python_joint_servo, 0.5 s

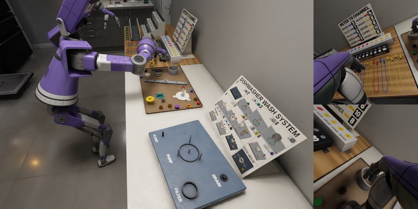R joints 104 29 -70 84 45 -83 60, 651 -114 116, -1 0 -100, 99 -16 -1, 67, tips 15 5 124, 24 85 125, 6 89 125, -10 40 66. L joints 144 69 -74 126 90 -97 56, 419 238 333, 0 0 -100, -100 0 0, 96, tips 15 12 123, 21 -106 124, 4 -106 125, -13 -107 122. Torso joints 410. Base. Camera -31 -1120 730, 40 63 -66, 84 -54 -1
right.servo_j([1.815, 0.498, -1.229, 1.465, 0.778, -1.450, 1.046])
right.gripper.move(0.067)
right.move_thumb(0.015, 0.005, 0.124)
right.move_index(0.024, 0.085, 0.125)
right.move_middle(0.006, 0.089, 0.125)
right.move_ring(-0.010, 0.040, 0.066)
left.servo_j([2.507, 1.207, -1.285, 2.197, 1.575, -1.696, 0.981])
left.gripper.move(0.096)
left.move_thumb(0.015, 0.012, 0.123)
left.move_index(0.021, -0.106, 0.124)
left.move_middle(0.004, -0.106, 0.125)
left.move_ring(-0.013, -0.107, 0.122)
torso.move(0.410)
base.move(0.000, 0.000, 0.000)

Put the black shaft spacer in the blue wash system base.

right.servo_j([1.787, 0.373, -1.286, 1.283, 0.719, -1.341, 1.067])
right.gripper.move(0.039)
right.move_thumb(0.015, 0.018, 0.124)
right.move_index(0.024, 0.072, 0.125)
right.move_middle(0.006, 0.073, 0.125)
right.move_ring(-0.010, 0.040, 0.067)
left.servo_j([2.509, 1.207, -1.284, 2.197, 1.577, -1.697, 0.981])
